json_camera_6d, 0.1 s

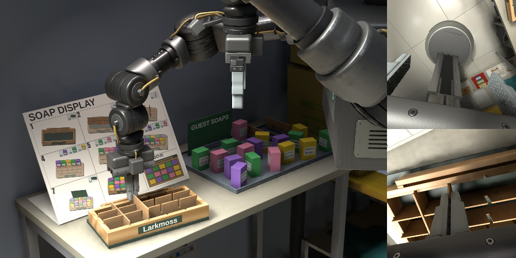R -156 167 1642, 1 92 38, 87 -19 45, 2. L 90 -72 1261, 2 93 36, 11 -36 93, 110. Base. Camera 821, -2 -93 -36
{"right": {"position": [-0.156, 0.167, 1.642], "rotation": [-0.486, -0.331, 0.809, 0.874, -0.192, 0.447], "gripper": 0.002}, "left": {"position": [0.090, -0.072, 1.261], "rotation": [-0.994, -0.022, 0.111, 0.111, -0.363, 0.925], "gripper": 0.110}, "base": [0.000, 0.000, 0.000]}

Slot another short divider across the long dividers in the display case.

{"right": {"position": [-0.156, 0.173, 1.645], "rotation": [-0.486, -0.332, 0.808, 0.874, -0.192, 0.447], "gripper": 0.000}, "left": {"position": [0.090, -0.072, 1.261], "rotation": [-0.994, -0.021, 0.111, 0.111, -0.363, 0.925], "gripper": 0.110}, "base": [0.000, 0.000, 0.000]}
